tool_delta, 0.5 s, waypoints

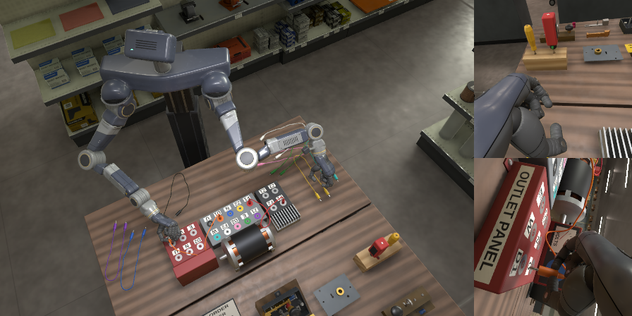R -369 1491 532, 7 50 -86, 100 -5 5, 2, tips 16 34 106, 19 57 108, 6 45 62, -10 43 56, -22 42 51. L 275 1384 743, -28 89 -36, -79 0 62, 15, tips 17 -26 106, 17 -68 108, 6 -44 74, -10 -40 66, -21 -39 59. Base. Camera 1587, -5 84 54, 100 5 0

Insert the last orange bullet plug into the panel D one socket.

R508499505497500509499t500505498i501495498m500500500r499500500l500500500 L500500500500500500501t500500500i500500500m500500500r500500500l500500500 B500500500
